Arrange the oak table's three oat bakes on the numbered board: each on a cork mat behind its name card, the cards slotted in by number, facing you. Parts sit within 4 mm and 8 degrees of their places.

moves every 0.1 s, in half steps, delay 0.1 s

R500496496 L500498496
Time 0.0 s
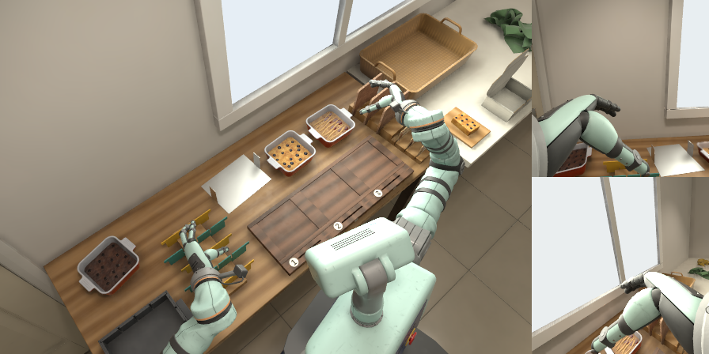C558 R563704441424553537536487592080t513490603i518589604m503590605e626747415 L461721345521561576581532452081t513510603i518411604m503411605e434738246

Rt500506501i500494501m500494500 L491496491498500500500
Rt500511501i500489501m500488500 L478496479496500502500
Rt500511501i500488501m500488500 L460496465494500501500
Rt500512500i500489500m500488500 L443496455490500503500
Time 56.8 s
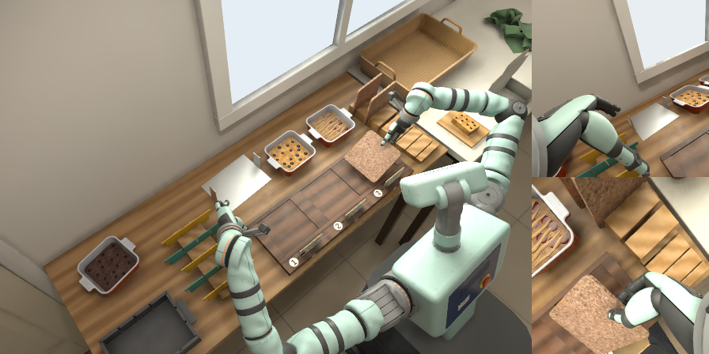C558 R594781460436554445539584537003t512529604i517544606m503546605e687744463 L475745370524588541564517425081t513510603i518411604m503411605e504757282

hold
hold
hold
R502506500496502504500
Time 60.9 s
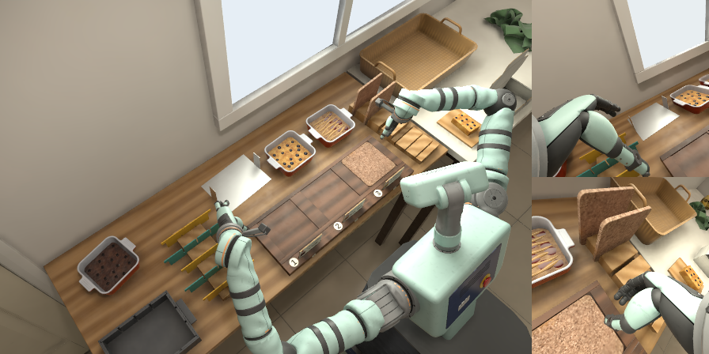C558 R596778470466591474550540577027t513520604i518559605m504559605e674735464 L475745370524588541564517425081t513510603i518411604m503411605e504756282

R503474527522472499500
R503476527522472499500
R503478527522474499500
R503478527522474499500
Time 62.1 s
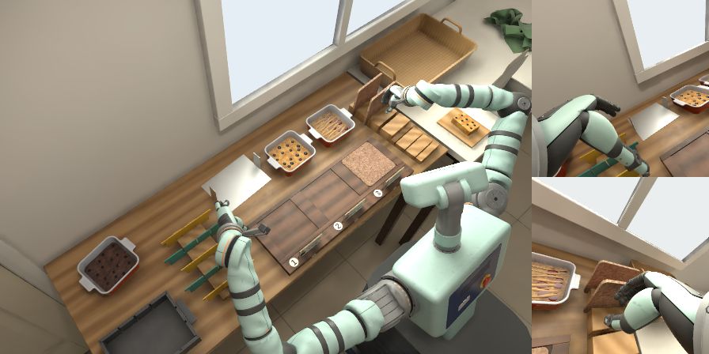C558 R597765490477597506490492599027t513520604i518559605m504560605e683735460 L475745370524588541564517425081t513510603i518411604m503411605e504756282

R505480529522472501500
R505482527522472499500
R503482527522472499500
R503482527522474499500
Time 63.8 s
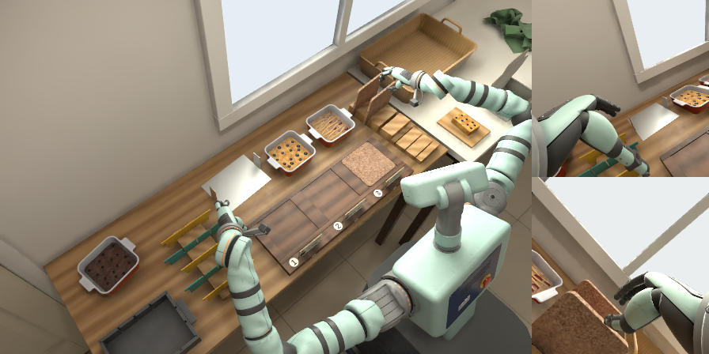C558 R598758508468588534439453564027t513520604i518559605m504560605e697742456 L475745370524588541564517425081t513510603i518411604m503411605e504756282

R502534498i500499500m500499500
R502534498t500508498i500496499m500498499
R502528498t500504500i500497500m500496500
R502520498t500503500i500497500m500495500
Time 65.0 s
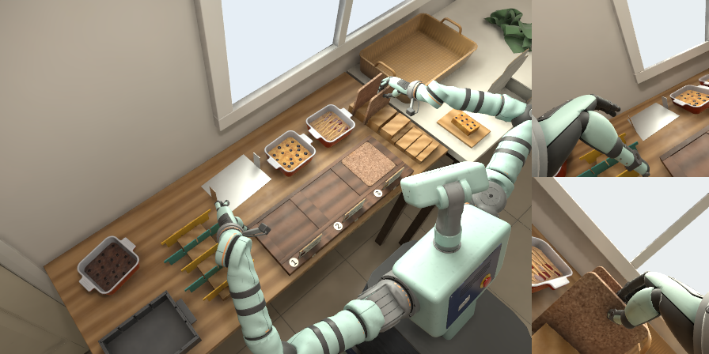C558 R598769508468588534439453564008t513528604i518549605m504548606e698744456 L475745370524588541564517425081t513510603i518411604m503411605e504756282

R502452498t500504499i500499499m500498499
R500448496t501512497i500496498m500495498
R497448490494504501500t502519494i499494496m501493497
R492454481488510501500i499491496e479480506
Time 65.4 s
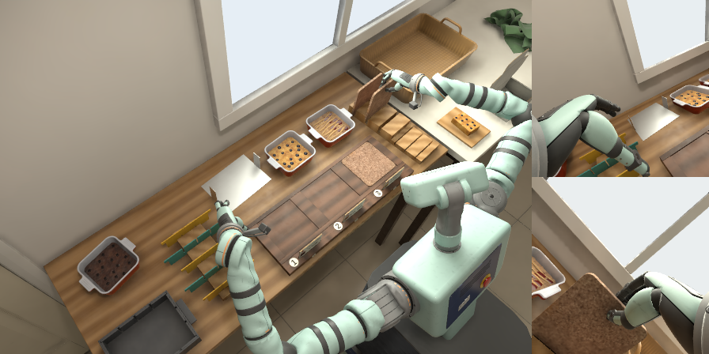C558 R598760508468588534439453564006t513528604i518547605m503547605e697742456 L475745370524588541564517425081t513510603i518411604m503411605e504756282

R486468468482516502500
R481482459478518501500t501514495
R479492455474520501500
R477496455472522501500
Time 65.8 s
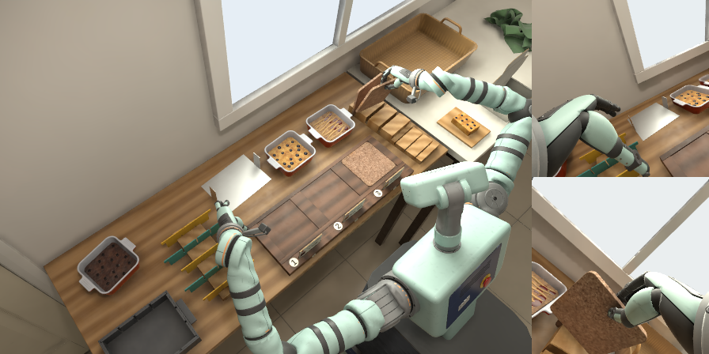C558 R595754503470591527446460574003t513530604i517546604m504546605e692738458 L475745370524588541564517425081t513510603i518411604m503411605e504756282

R477502455472522501500
R479504455474522501500
R479506455473522503500
R479508455471522503500
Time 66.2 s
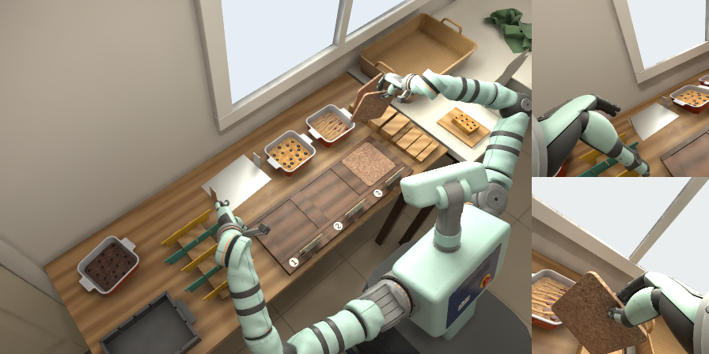C558 R589754491472596510462480590003t513530604i517546604m504546605e684734460 L475745371524588541564517425081t513510603i518411604m503411605e504756282

R479510455472520501500
R479510455472520501500
R479510455471522503500
R479510455473522503500
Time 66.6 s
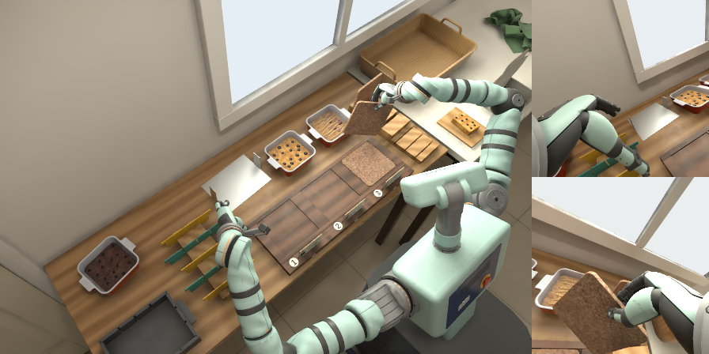C558 R584757481471596494478500597003t513530604i517546604m504546605e676731461 L475745370524588541564517425081t513510603i518411604m503411605e504756282

R479512455474520501500
R481512455472520501500e464490502
R481512455471520503500
R481512457471522503500
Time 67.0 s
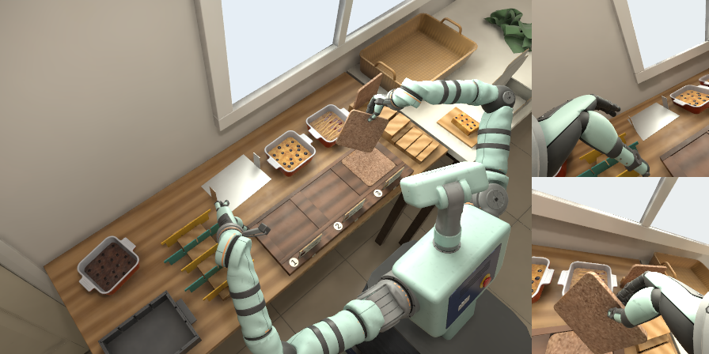C558 R579760470468592479494521598003t513530604i517546604m504546604e668729462 L475745370524588541564517425081t513510603i518411604m503411605e504756282

R481512457472522501500
R481512455472520501500
R481512455473520503500
R481514455473522503500
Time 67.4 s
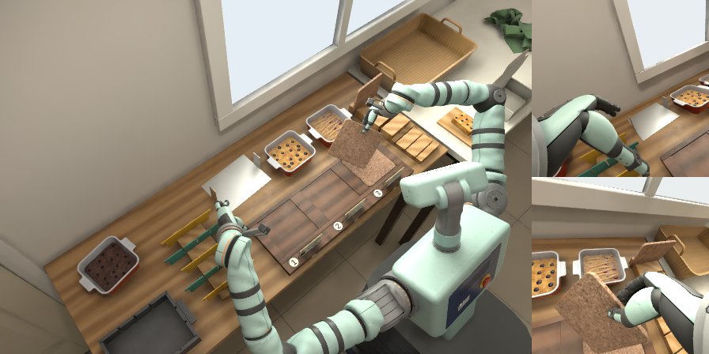C558 R573764460462586465510541591003t513530604i517546604m504545604e661729463 L474745370524588541564517425081t513510603i518411604m503411605e504756282

R481514455471522503500
R481514455471520503500
R481514455472520501500
R481516455472522501500t500515494i500493497
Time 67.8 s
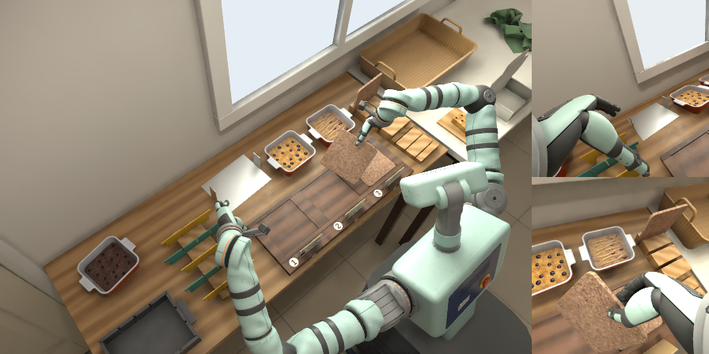C558 R568767450454576455523559577003t513530604i517546604m504545604e656731464 L474745370524588541564517425081t513510603i518411604m503411605e504756282

R481520455471522503500
R481522453471520503500
R481524455473520503500
R483528456473520503500
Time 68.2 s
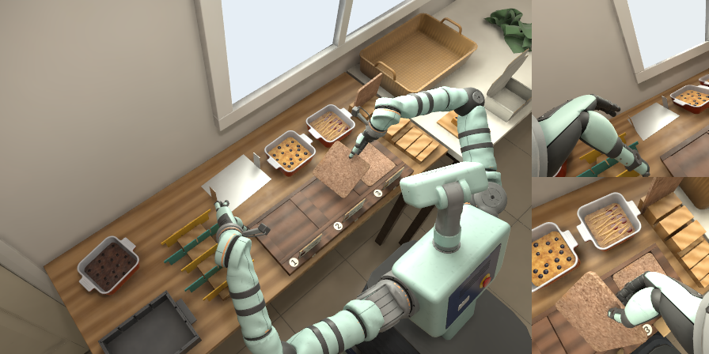C558 R563772439445565448534574558003t513530604i518546604m504546604e650736466 L474745370524588541564517425081t513510603i518411604m503411605e504756282

R487534460475518503500
R488538466480516502500
R492534479486510500500
R499526490494504501500
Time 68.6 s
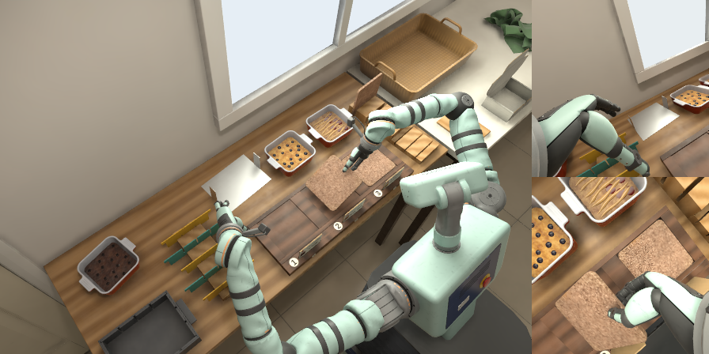C558 R558779430437555446540583538003t513530604i518546604m504546604e646744469 L474745370524588541564517425081t513510603i518411604m503411605e504756282

R502512496
R502502498498500500500
Re496494498
hold
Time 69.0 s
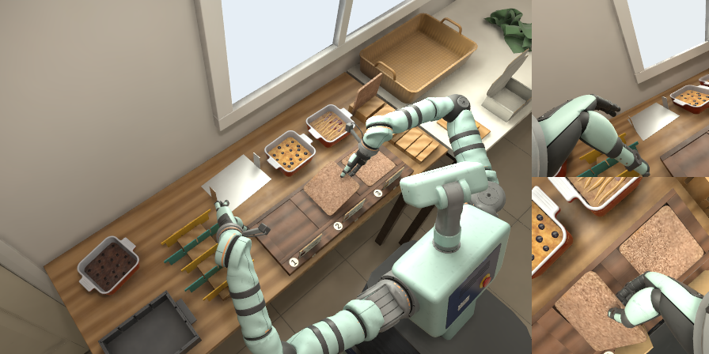C558 R558783429436553445541585534003t513530604i518546604m504546604e645747469 L475745370524588541564518425081t513510603i518411604m503411605e504756282

hold
R504500500499498506500
R506506501497498512500
R506510503496496516500
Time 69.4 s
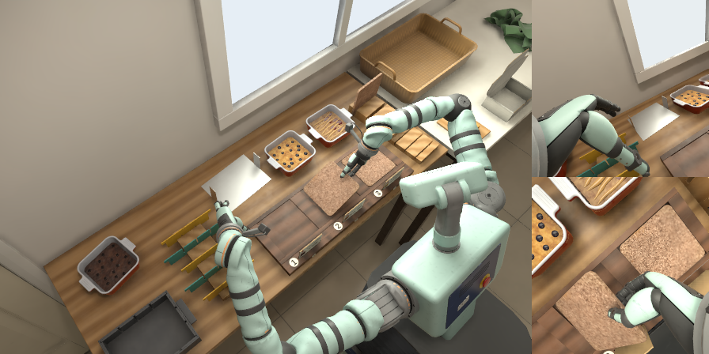C558 R558784429435552444539585534003t513530604i518546604m504546604e646746469 L474745370524588541564517425081t513510603i518411604m503411605e504757282

R506510503496496516500
R504510498495496511500
R502510498497498508500
R500510498497500506500
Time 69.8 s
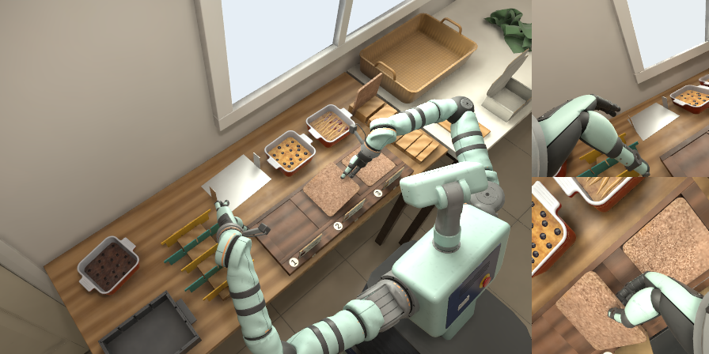C558 R558786429432543441529590532003t513530604i518546604m504546604e650751471 L475745370524588541564517425081t513510603i518411604m503411605e504757282

R500508498500500502500t500511496i500495498m500496499
R502504498507500493500t500504499i500498500m500499500
R502498498512500485500t500499500i500501500m500501500
R500496498516500480500t500499500i500501500
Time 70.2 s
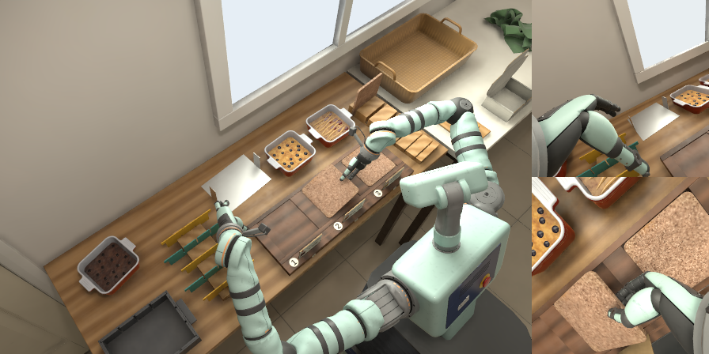C558 R558789429432544441529590533004t513530604i518547605m504546605e650751471 L475745370524588541564517425081t513510603i518411604m503411605e504757282

R500500498521500476500t500498500i500502500m500502500
R502502498523500475500t500498500i500502500m500502500
R502502498523500475500t500494500i500506500m500508500
R502504498523500475500i500506500
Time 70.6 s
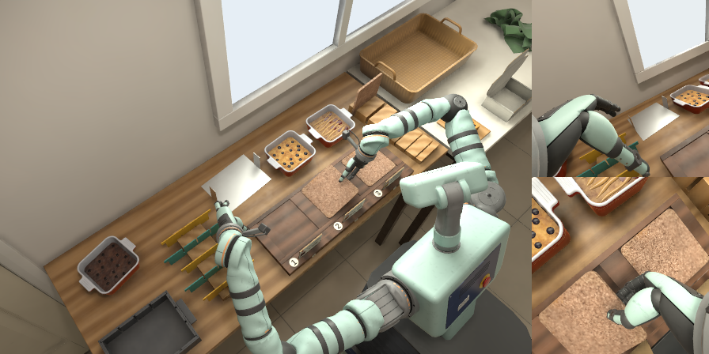C558 R558790429442563449544577546008t513527604i518549605m504548605e641744468 L474745370524588541564517425081t513510603i518411604m503411605e504757282

R504504498521500474500t500496500i500506500
R508504503519500478500
R515504510516500484500
R524500517509500491500
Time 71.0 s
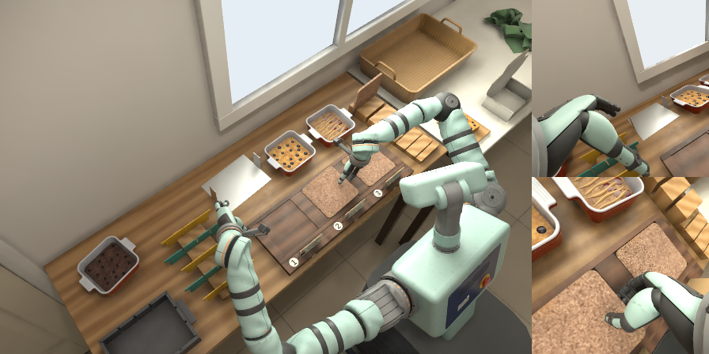C558 R559792429455580461557559557020t513523604i518556605m504555605e632737462 L474745370524588541564517425081t513510603i518411604m503411605e504757282

R528498519
hold
R504498500
R493498491
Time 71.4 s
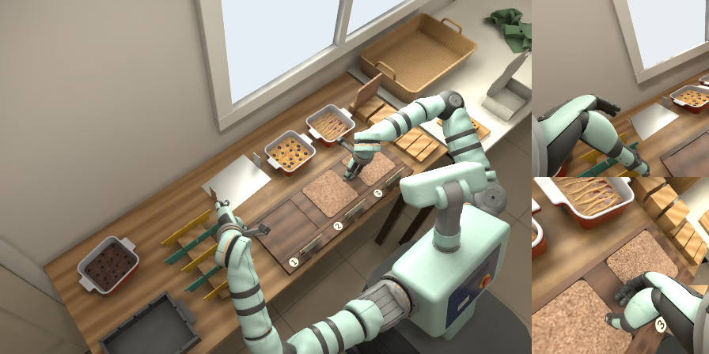C558 R563792433459584464559555559021t513522604i518556605m504556605e634736463 L475745371524588541564517425081t513510603i518411604m503411605e504756282

R488496486
R489496489
R495498493
R498498496
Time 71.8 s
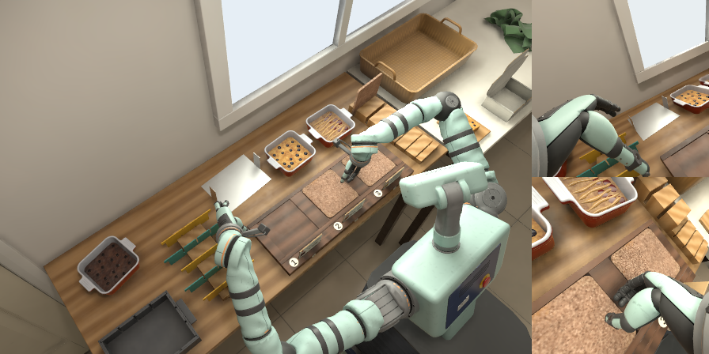C558 R560792431459584464559555559021t513522604i518556605m504556605e631736462 L474745370524588541564517425081t513510603i518411604m503411605e504757282

hold
hold
R504476500
R505456505502498500500
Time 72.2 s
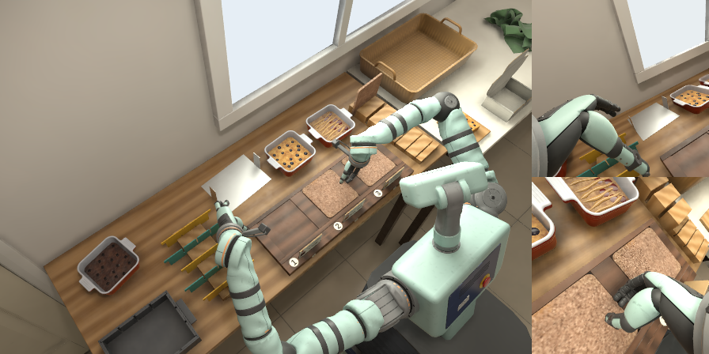C558 R560793430459584464559555559021t513522604i518556605m504556605e631736461 L474745370524588541564517425081t513510603i518411604m503411605e504757282

R510450521510490499500
R515452540516482500500t500497500i500503500m499504500
R518458552520476498500
R519466559524474499500
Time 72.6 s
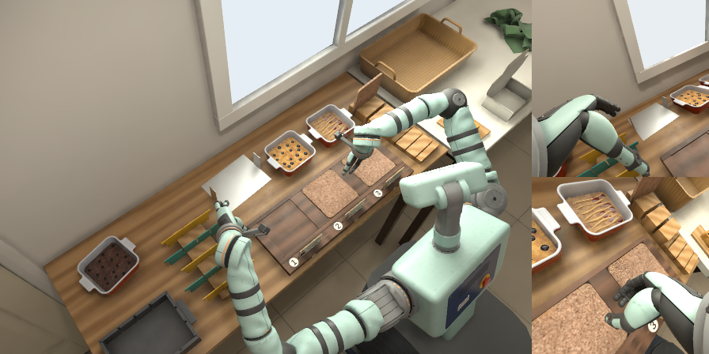C558 R562783435462586467555550567022t513522604i518557605m504556605e635729459 L474745370524588541564518425081t513510603i518411604m503411605e504757282

R521470559524474499500m500501500
R521472559524474499500
R521474559524472499500
R521476557524472499500
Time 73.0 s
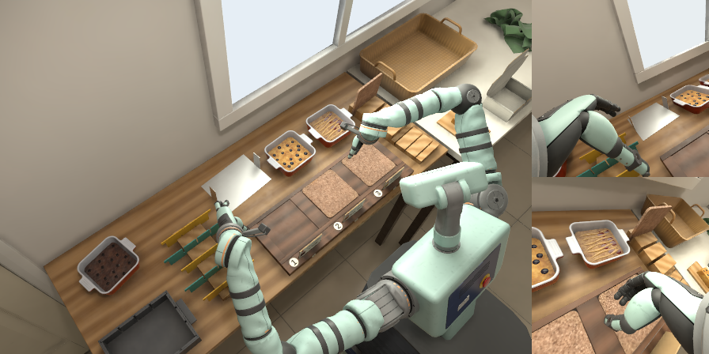C558 R566777449469592476540536584027t513520604i518559605m503559605e642724458 L474745370524588541564517425081t513510603i518411604m503411605e504757282

R521478557526474499500
R521476559526474501500
R521476559524474499500
R521478559524474499500
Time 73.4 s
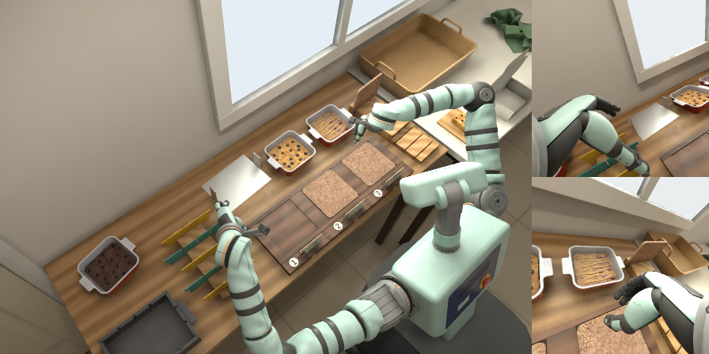C558 R570772463473595487520519596027t513520604i518559605m503559605e651722458 L474745370524588541564517425081t513510603i518411604m503411605e504757282

R521478559524472499500
R523478559524472499500
R523478557524474501500
R521478557524474501500
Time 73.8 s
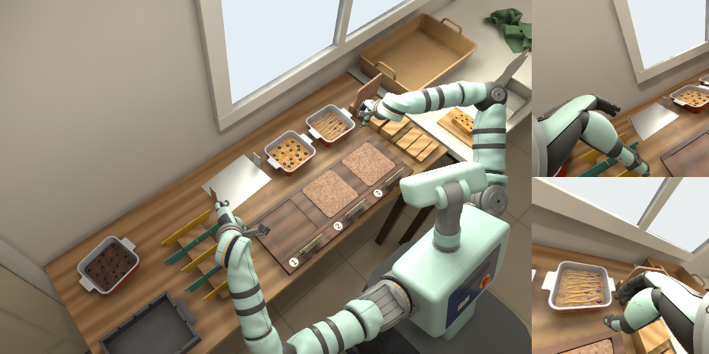C558 R574767476476597499499500600027t513520604i518559605m503559605e661723459 L474745370524588541564517425081t513510603i518411604m503411605e504757282

R521478559524474499500
R523478559524474499500
R523478559526472501500
R521480557526472501500
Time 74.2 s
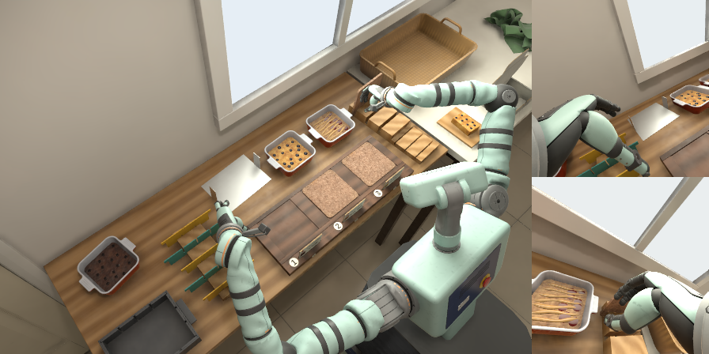C558 R579763490476596512478482596027t513520604i518559605m503559605e671727460 L474745370524588541564517425081t513510603i518411604m503411605e504757282

R521480557524474499500
R523482559524474499500
R523482559524474501500
R521486557524474501500
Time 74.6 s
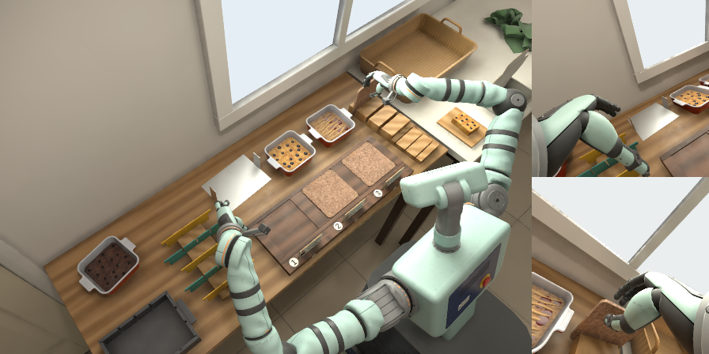C558 R583759502473593524461467586027t513520604i518559605m503559605e680732461 L475745370524588541564517425081t513510603i518411604m503411605e504757282

R520490553522474499500
R519494547518478498500
R514502532514486502500
R510508519510492501500
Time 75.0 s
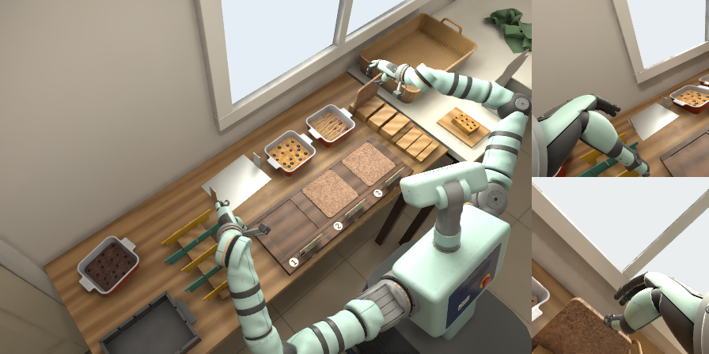C558 R587757516467588534443453568027t513520604i518559605m503559605e685737461 L475745371524588541564517425081t513510603i518411604m503411605e504757282

R505506509504496500500
hold
hold
hold
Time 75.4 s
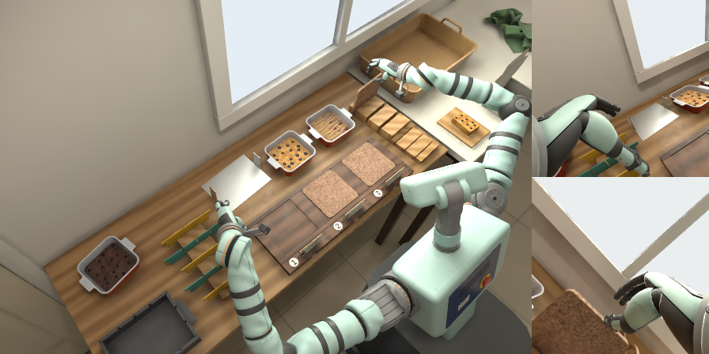C558 R588759519466587536441450563027t513520604i518559605m503559605e686738461 L475745370524588541564517425081t513510603i518411604m503411605e504757282

hold
R500510496500498500500e494496501
R498526496t500502500i500499500m500497500
R498532496i499500500m500499500
R500532498t500507499i500497500m500498500
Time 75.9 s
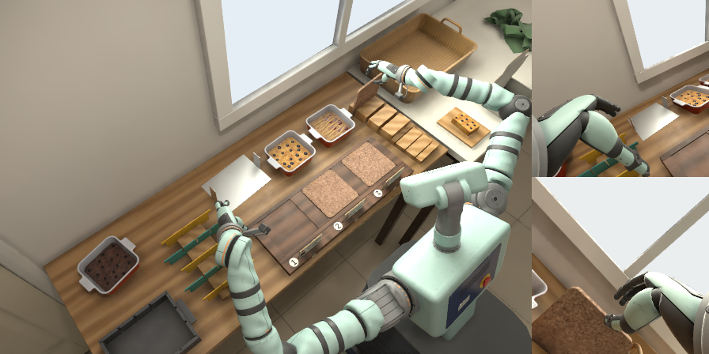C558 R588762519465587536440450563026t513520604i518559605m503559605e686738461 L475745370524588541564518425081t513510603i518411604m503411605e504756282

R502526500t500503500i500497500m500496500
R502520498t500503500i500496500m500495500
R502510498t500502500i500496500m500495500
Rt500502500m500495500
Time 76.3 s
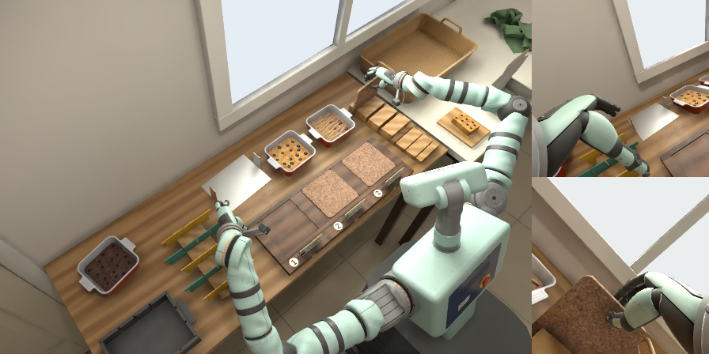C558 R587768519465587536440450563018t513524604i518556605m503555605e686740461 L475745371524588541564517425081t513510603i518411604m503411605e504757282

R502496498t500503500i500496500m500495500
Ri500496500m500495500
R502496498502500500500t499503500m500495500
Rt499503500i500496500m500495500
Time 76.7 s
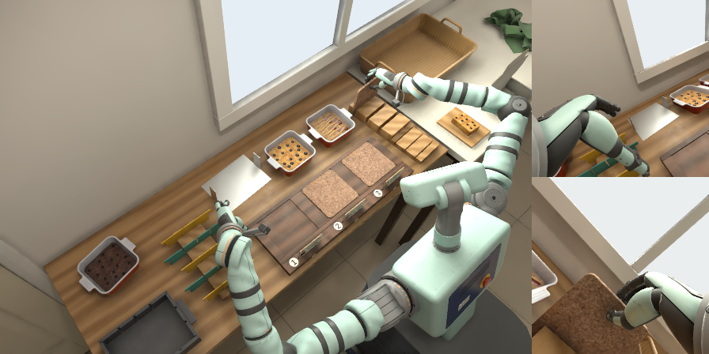C558 R587769519465587536440450563011t513527604i518552605m503549605e686740461 L475745370524588541564517425081t513510603i518411604m503411605e504757282

R502488498t500498500i500496500m500500499
R502470498t500498500i500496500m500500499
R502454498i500496500
R500446498i500495500
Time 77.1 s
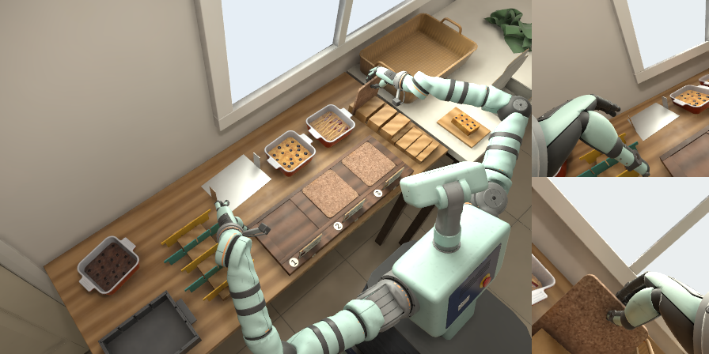C558 R588766519465586537440450563009t513525604i518548605m503548605e686739461 L475745371524588541564517425081t513510603i518411604m503411605e504757282

R497444490496502500500i500495500
R490448479492506501500t500505499i500498499m500499500
R480460461486512500500t501512497i499495497m500496499
R470474446478516501500t500505500i500499500m500495500e464468500
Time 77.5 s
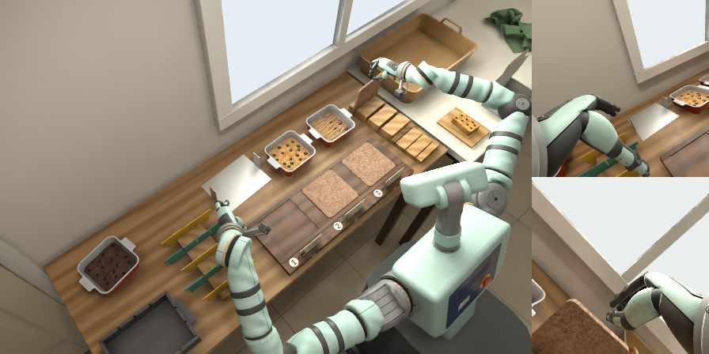C558 R586755517466587534442452565006t513526604i518543605m503547605e685736460 L475745370524588541564517425081t513510603i518411604m503411605e504757282

R465488435474520501500t500502501
R464496429472522501500t500501501
R462504429472522501500t500503501m500498500
R462508429472522501500t500504500m500499500
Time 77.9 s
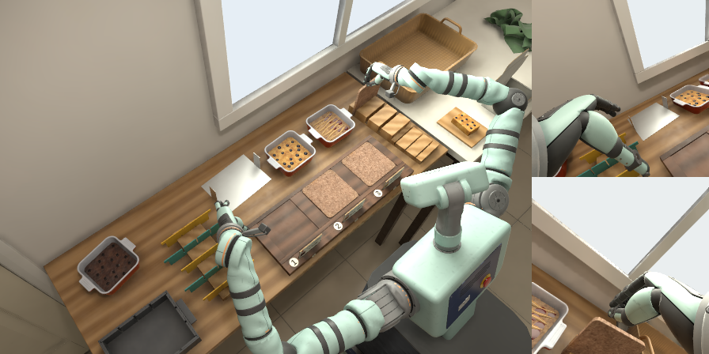C558 R579752503469593522453465581000t513531604i518542605m503543605e677729460 L475745370524588541564517425081t513510603i518411604m503411605e504756282

R462510429471522503500t500505500
R462510429471520503500t500505498i499496498m500498499
R464512429472520501500t501511496i499492497m500496499
R464512431470522500500t500504499i500496499m500499500
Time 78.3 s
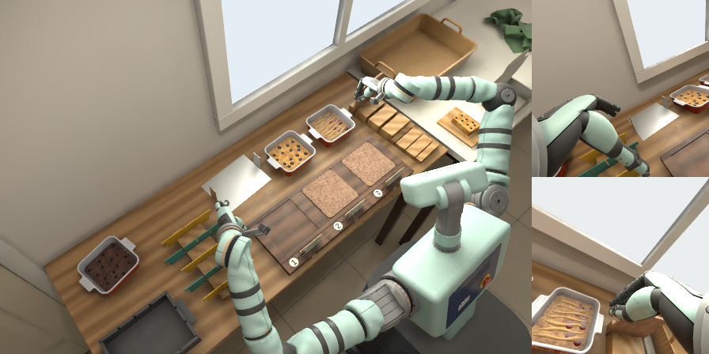C558 R570755486470595506468484594000t513534605i518543606m503542605e666724460 L475745370524588541564517425081t513510603i518411604m503411605e504756282

R464512431470522502500t501503499i500497499
R464512429471522503500t501503499
R464514429471522503500e443488487
R464514429470520502500
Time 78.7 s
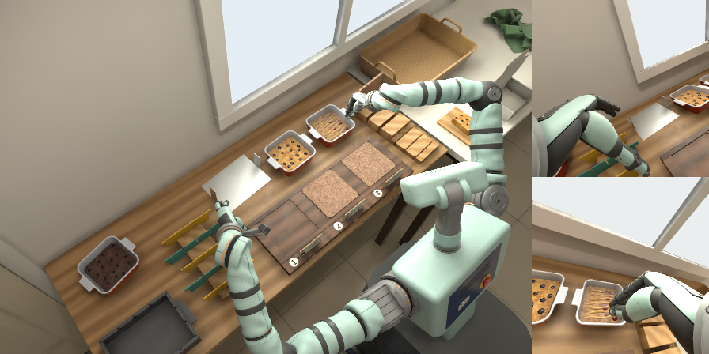C558 R561759470469595490485506599000t512534604i518542605m503541605e653721458 L474745370524588541564517425081t513510603i518411604m503411605e504756282

R464512429470520502500
R466512432472522501500
R466514432472522501500
R466514430471520503500
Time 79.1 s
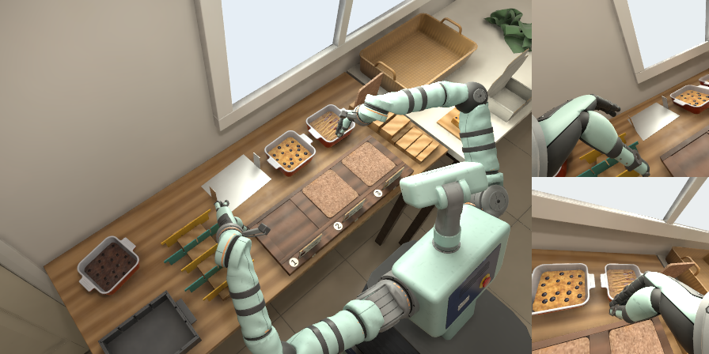C558 R552762454465590475502528596000t512535604i518542605m503541605e641719455 L474745370524588541564517425081t513510603i518411604m503411605e504756282

R466514430471520503500
R464514431470522502500
R464514429470522502500
R466514430471522503500
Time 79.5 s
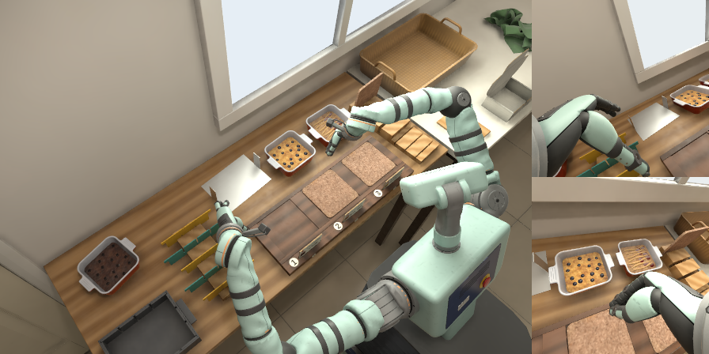C558 R543766438458582461517549586000t512535604i518542605m503541605e630722453 L474745370524588541564517425081t513510603i518411604m503411605e504756282

R466514430471522503500
R466514430471520503500
R466516430471520505500
R468520430470522502500
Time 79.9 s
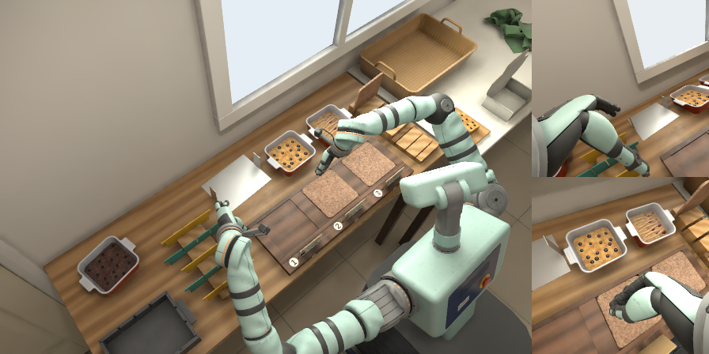C558 R534769421450572452530566569000t512535604i518542605m503541605e619727450 L474745370524588541564517425081t513510603i518411604m503411605e504756282

R468524434471522503500
R469526438473518503500
R474530445477516503500
R481536453482514502500i500498499
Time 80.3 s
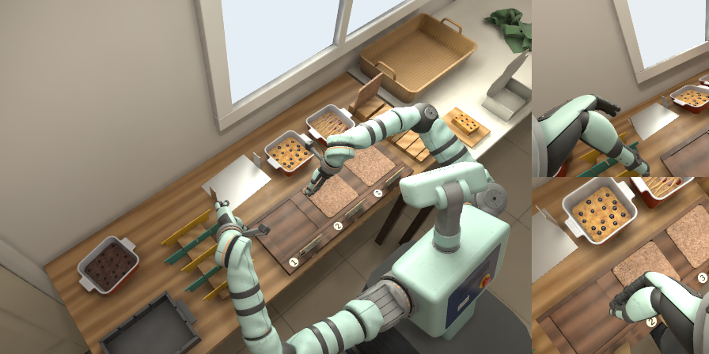C558 R526775406441560447538579548000t512535604i518542605m503541605e610734448 L474745370524588541564517425081t513510603i518411604m503411605e504756282

R488538466486510502500
R494532481492506501500
R499520492496502502500
Rt500503499
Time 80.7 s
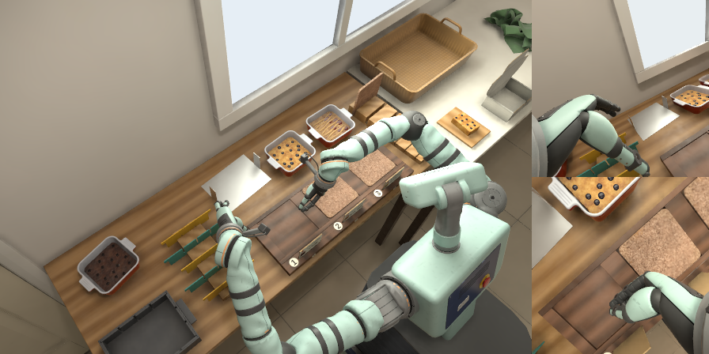C558 R522783398436554446541584535000t512535604i518543605m503541605e605742447 L474745370524588541564517425081t513510603i518411604m503411605e504756282

hold
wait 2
R502498500
R502494500
R504476500t500498499i500502500m500504500
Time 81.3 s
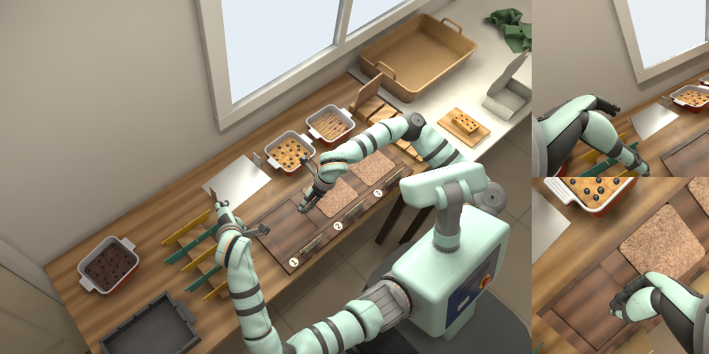C558 R522784398436553445541584535000t512535604i518543605m503541605e605743447 L474745370524588541564517425081t513510603i518411604m503411605e504756282

R505458505502498500500t500490500i500511501m500511500
R517454524510494499500t500486501i500515501m500514501
R529456546518486498500t500487501i499514500m500514500
R535462563524482499500m500510500
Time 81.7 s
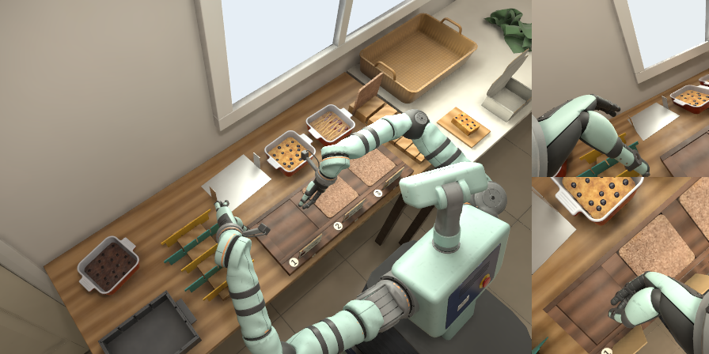C558 R523778401437556446540583539009t512528604i518551606m503550605e607738447 L474745370524588541564517425081t513510603i518411604m503411605e504756282

R538470571528480499500
R540476571530478498500i500502500
R540480571530478498500
R540482571529478497500
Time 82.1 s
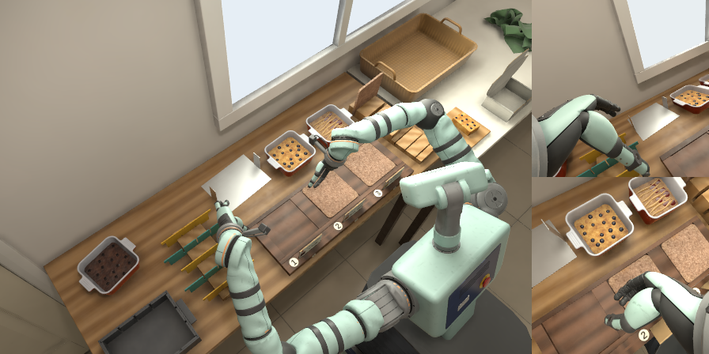C558 R531772416446567449533572561026t512520605i517559605m503559605e616730450 L475745370524588541564517425081t513510603i518411604m503411605e504756282

R542482569529478497500
R542482569530478500500
R542484571530478500500
R540484571529480497500
